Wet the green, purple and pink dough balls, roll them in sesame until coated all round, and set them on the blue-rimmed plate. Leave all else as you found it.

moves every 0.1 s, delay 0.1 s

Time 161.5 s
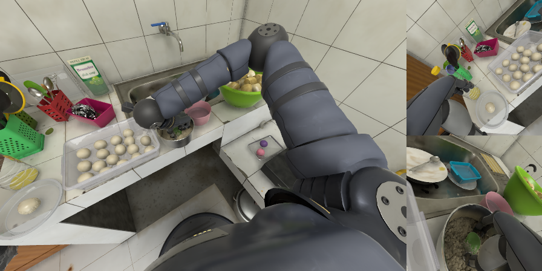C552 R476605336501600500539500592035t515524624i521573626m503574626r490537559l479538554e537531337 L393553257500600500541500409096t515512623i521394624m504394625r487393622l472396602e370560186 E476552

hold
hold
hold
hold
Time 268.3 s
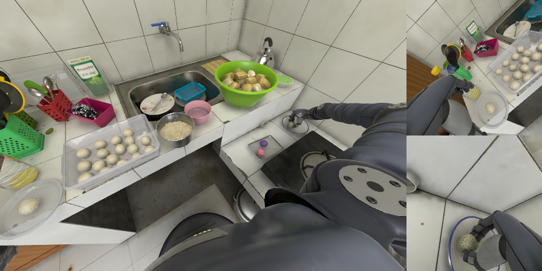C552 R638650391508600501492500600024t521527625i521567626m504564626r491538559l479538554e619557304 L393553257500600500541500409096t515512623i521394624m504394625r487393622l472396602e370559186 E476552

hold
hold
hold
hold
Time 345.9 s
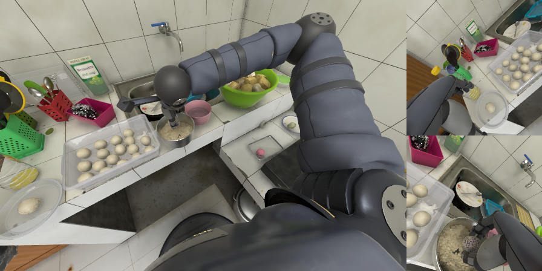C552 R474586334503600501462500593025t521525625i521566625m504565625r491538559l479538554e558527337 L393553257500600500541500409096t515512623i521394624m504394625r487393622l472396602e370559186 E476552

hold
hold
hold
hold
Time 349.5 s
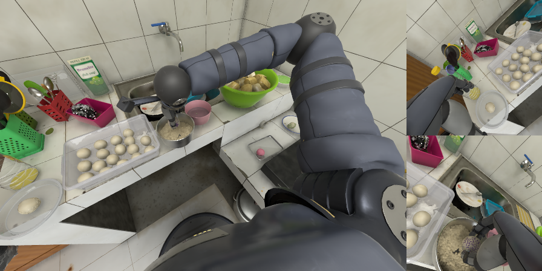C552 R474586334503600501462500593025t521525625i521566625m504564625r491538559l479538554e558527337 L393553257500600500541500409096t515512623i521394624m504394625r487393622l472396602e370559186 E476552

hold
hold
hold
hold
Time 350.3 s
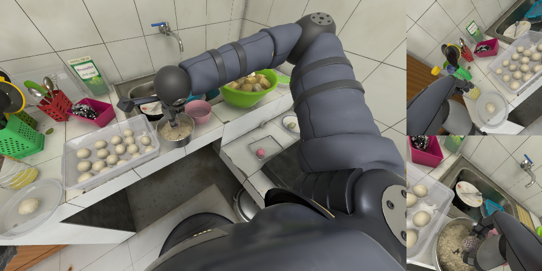C552 R474586334503600501462500593025t521525625i521566625m504564625r491538559l479538554e558527337 L393553257500600500541500409096t515512623i521394624m504394625r487393622l472396602e370559186 E476552

hold
hold
hold
hold
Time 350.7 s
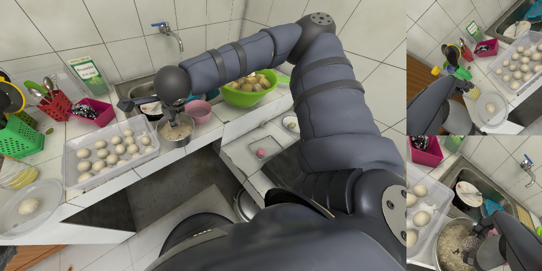C552 R474586334503600501462500593025t521525625i521566625m504564625r491538559l479538554e558527337 L393553257500600500541500409096t515512623i521394624m504394625r487393622l472396602e370559186 E476552

hold
hold
hold
hold
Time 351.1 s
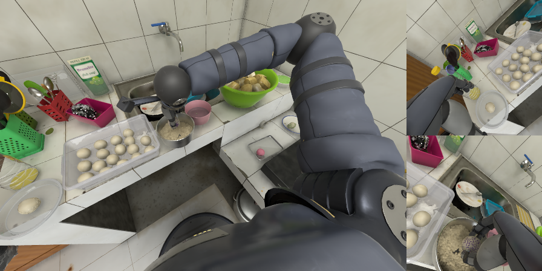C552 R474586334503600501462500593025t521525625i521566625m504564625r491538559l479538554e558527337 L393553257500600500541500409096t515512623i521394624m504394625r487393622l472396602e370559186 E476552

hold
hold
hold
hold
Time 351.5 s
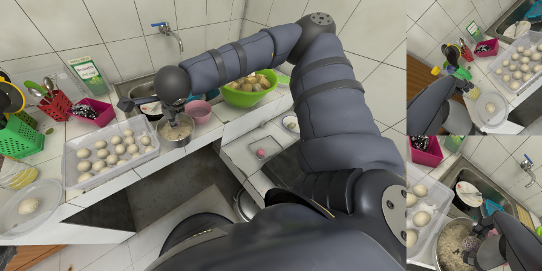C552 R474586334503600501462500593025t521526625i521566625m504564625r491538559l479538554e558527337 L393553257500600500541500409096t515512623i521394624m504394625r487393622l472396602e370559186 E476552

hold
hold
hold
hold
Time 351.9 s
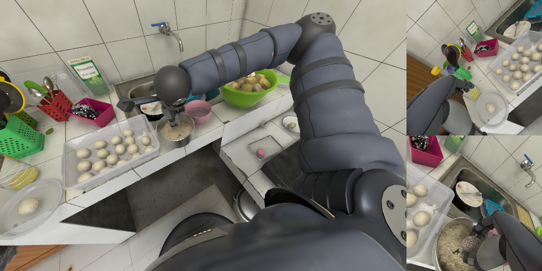C552 R474586334503600501462500593025t521526625i521566625m504564625r491538559l479538554e558527337 L393553257500600500541500409096t515512623i521394624m504394625r487393622l472396602e370559186 E476552

hold
hold
hold
hold
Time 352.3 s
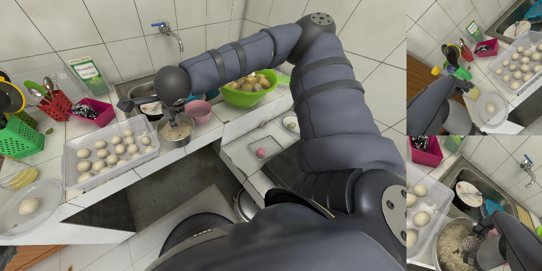C552 R474586334503600501462500593025t521526625i521566625m504564625r491538559l479538554e558527337 L393553257500600500541500409096t515512623i521394624m504394625r487393622l472396602e370559186 E476552

hold
hold
hold
hold
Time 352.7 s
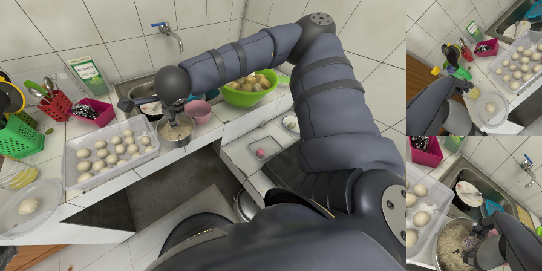C552 R474586334503600501462500593025t521526625i521566625m504564625r491538559l479538554e558527337 L393553257500600500541500409096t515512623i521394624m504394625r487393622l472396602e370559186 E476552

hold
hold
hold
hold
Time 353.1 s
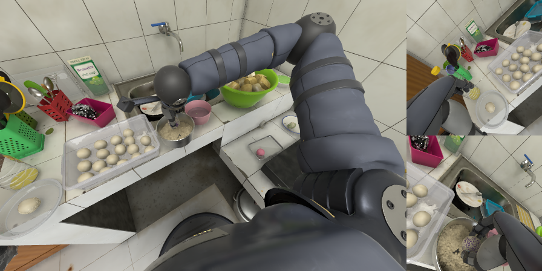C552 R474586334503600501462500593025t521526625i521566625m504564625r491538559l479538554e558527337 L393553257500600500541500409096t515512623i521394624m504394625r487393622l472396602e370559186 E476552

hold
hold
hold
hold
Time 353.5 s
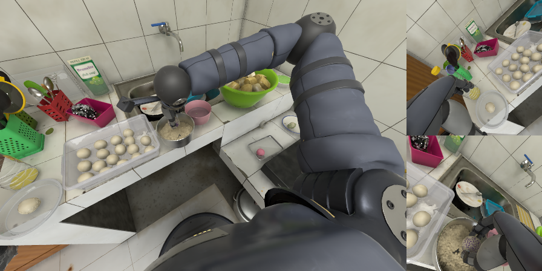C552 R474586334503600501462500593025t521526625i521566625m504564625r491538559l479538554e558527337 L393553257500600500541500409096t515512623i521394624m504394625r487393622l472396602e370559186 E476552

hold
hold
hold
hold
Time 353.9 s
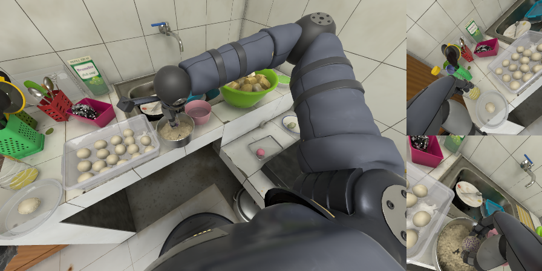C552 R474586334503600501462500593025t521526625i521566625m504564625r491538559l479538554e558527337 L393553257500600500541500409096t515512623i521394624m504394625r487393622l472396602e370559186 E476552

hold
hold
hold
hold
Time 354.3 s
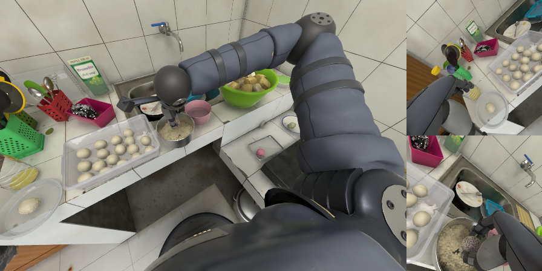C552 R474586334503600501462500593025t521526625i521566625m504564625r491538559l479538554e558527337 L393553257500600500541500409096t515512623i521394624m504394625r487393622l472396602e370559186 E476552

hold
hold
hold
hold
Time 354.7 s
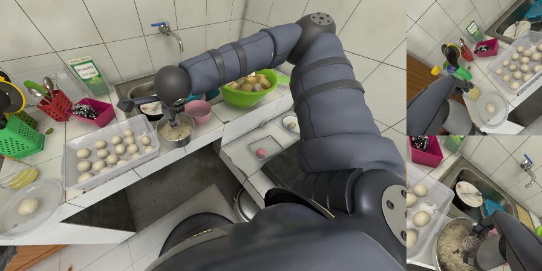C552 R474586334503600501462500593025t521526625i521566625m504564625r491538559l479538554e558527337 L393553257500600500541500409096t515512623i521394624m504394625r487393622l472396602e370559186 E476552

hold
hold
hold
hold
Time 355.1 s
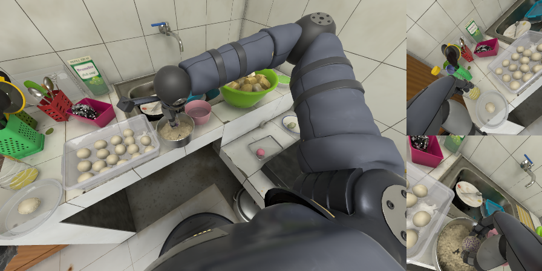C552 R474586334503600501462500593025t521526625i521566625m504564625r491538559l479538554e558527337 L393553257500600500541500409096t515512623i521394624m504394625r487393622l472396602e370559186 E476552

hold
hold
hold
hold
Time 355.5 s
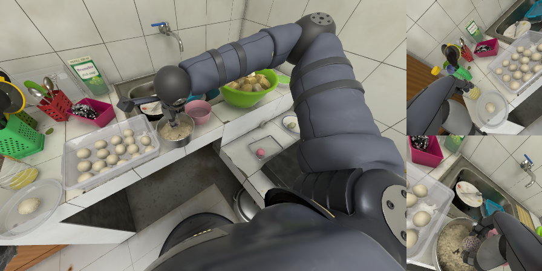C552 R474586334503600501462500593025t521526625i521566625m504564625r491538559l479538554e558527337 L393553257500600500541500409096t515512623i521394624m504394625r487393622l472396602e370559186 E476552

hold
hold
hold
hold
